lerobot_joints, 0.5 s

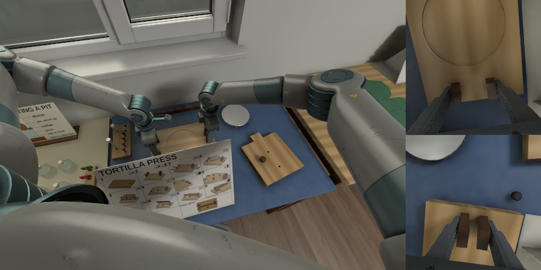R joints 79 -2 -112 79 -98 67 -35, 552 118 58, 0 1 -100, -87 -50 -1, 51. L joints 82 58 -123 123 62 -61 14, 431 328 54, 1 1 -100, -87 -50 -1, 83. Torso joints 769. Base. Head 16 57. Camera 123 23 740, 52 15 -84, 27 -96 0
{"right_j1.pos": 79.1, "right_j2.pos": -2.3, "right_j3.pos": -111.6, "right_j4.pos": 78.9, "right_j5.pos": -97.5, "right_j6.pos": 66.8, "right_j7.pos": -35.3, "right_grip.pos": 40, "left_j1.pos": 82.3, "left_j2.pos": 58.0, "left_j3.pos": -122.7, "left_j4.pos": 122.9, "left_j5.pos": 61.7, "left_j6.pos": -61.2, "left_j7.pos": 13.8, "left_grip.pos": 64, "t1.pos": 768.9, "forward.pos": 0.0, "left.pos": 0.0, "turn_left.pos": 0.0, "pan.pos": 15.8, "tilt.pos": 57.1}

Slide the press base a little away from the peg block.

{"right_j1.pos": 79.2, "right_j2.pos": -1.5, "right_j3.pos": -111.6, "right_j4.pos": 80.0, "right_j5.pos": -97.6, "right_j6.pos": 66.8, "right_j7.pos": -35.0, "right_grip.pos": 8, "left_j1.pos": 82.0, "left_j2.pos": 57.4, "left_j3.pos": -122.5, "left_j4.pos": 123.2, "left_j5.pos": 61.4, "left_j6.pos": -61.4, "left_j7.pos": 14.8, "left_grip.pos": 33, "t1.pos": 768.8, "forward.pos": 0.1, "left.pos": 0.1, "turn_left.pos": 0.0, "pan.pos": 15.7, "tilt.pos": 57.0}
